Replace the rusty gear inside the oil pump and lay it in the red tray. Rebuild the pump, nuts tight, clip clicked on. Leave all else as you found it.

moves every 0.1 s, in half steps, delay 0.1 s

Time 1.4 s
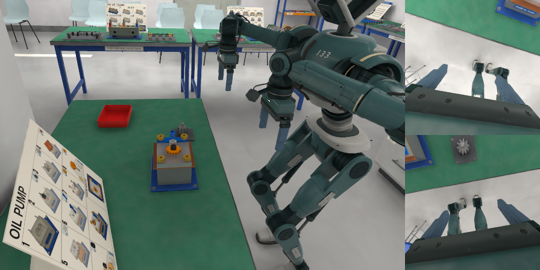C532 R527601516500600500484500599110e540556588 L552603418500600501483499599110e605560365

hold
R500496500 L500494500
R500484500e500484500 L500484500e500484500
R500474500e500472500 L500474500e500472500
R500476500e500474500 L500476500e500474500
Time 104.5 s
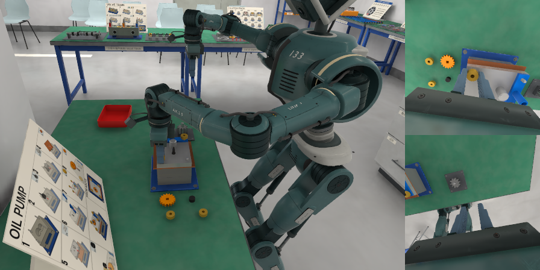C532 R494596530500600500488500599026e534557590 L472634429500600499465500594025e528578378

L500494500503388500500
L500494500503390500500
L502496499503390500500e500506500
L502502499500390500500
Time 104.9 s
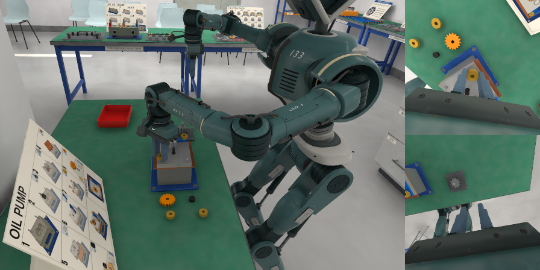C532 R494596530500600500488500599026e534557590 L472633429500600500412500547025e528579378

L500500500500388500500
L500500500500414500500
L500500500500458500500
hold
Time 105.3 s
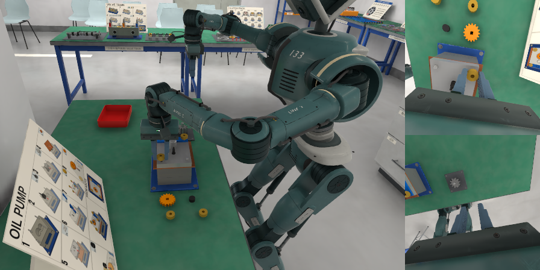C532 R494596530500600500488500599026e534557590 L472633429500600500401500489025e528581379

hold
L500488500e499490498
L500474497500504500500e498478494
L500468487500520500500e502478487
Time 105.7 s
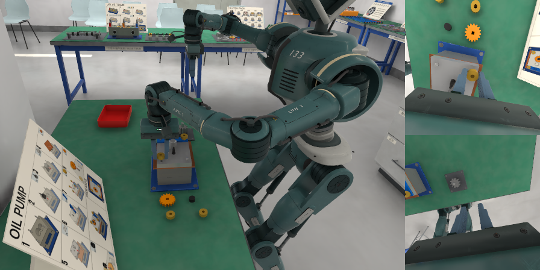C532 R494597530500600500488500599026e534557590 L472629428499600500400499492025e528579378

L498474473500542500500
L498494454500570500500
L497514442499592498500
L497526434499602498500
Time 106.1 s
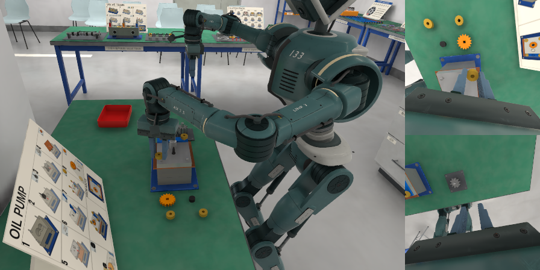C532 R494596530500600500488500599026e534557590 L471629418500600500411500546025e531577373

L497530432500606500500
L497534432498608501500e524502469
L496534430498610501500e523500472
L496534430497610500500e517498477
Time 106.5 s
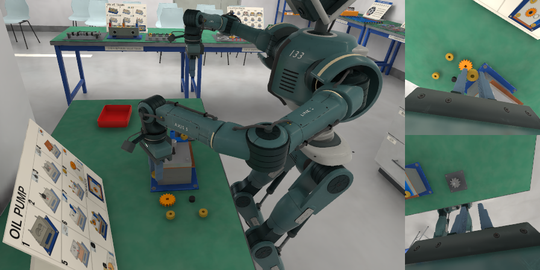C532 R494596530500600500488500599026e534557590 L470636403500600500473500596025e536578366

L497542432497606500500
L497558442498592501500
L497576453500574500500
L498576473500544500500
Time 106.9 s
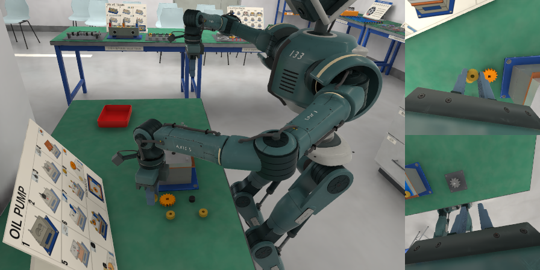C532 R494596530500600500488500599026e534557590 L470650391500600500534499594025e539582364

L499566493
L500546500498504501500
L500526500
L500512500
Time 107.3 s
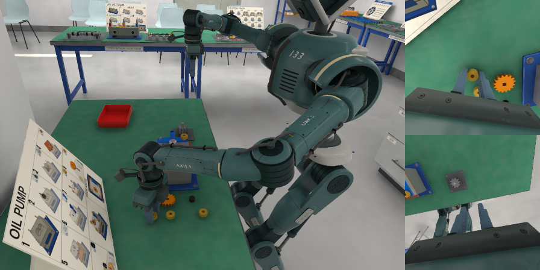C532 R494596530500600500488500599026e534557590 L470659391500600500537500593025e539586366

hold
hold
L500504500500500500515
hold
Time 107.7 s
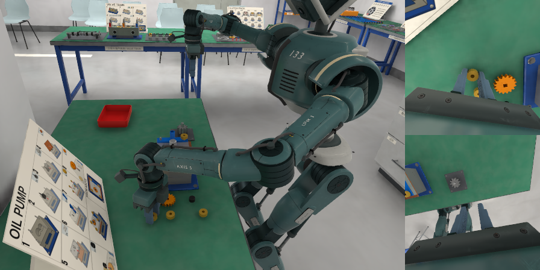C532 R494596530500600500488500599026e534557590 L470659391500600500538500593030e539586366

hold
hold
L500496500
L500484500
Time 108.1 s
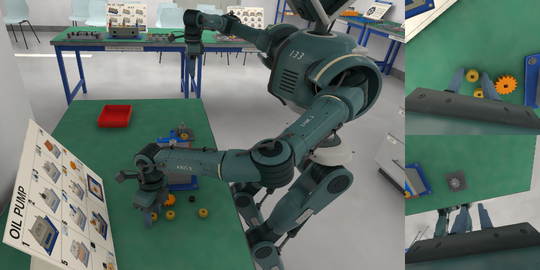C532 R494596530500600500488500599026e534557590 L470659391500600500537500593040e539586366

L500466500
L501442504500506500500e501470489
L503426513500518500500e500462487
L509422535500546500500e498464491
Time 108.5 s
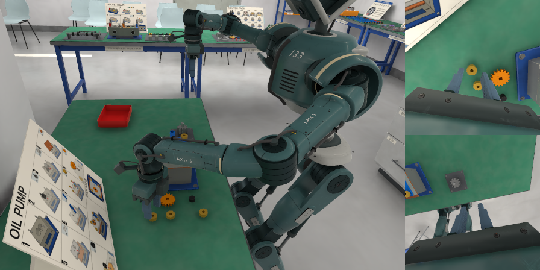C532 R494596529500600500488500599026e534557590 L470647392499600500543500590040e539581363

L518430558499576498500e492468499
L520440572499596498500
L521456577499604498500
L521460580500606500500
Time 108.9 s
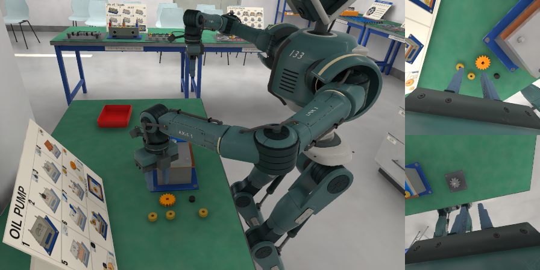C532 R494596530500600500488500599026e534557590 L475633408500600500594500535040e537575364

L522462578500606500500
L521462580500606500500e477478525
L521464580499606498500
L522464578499606498500
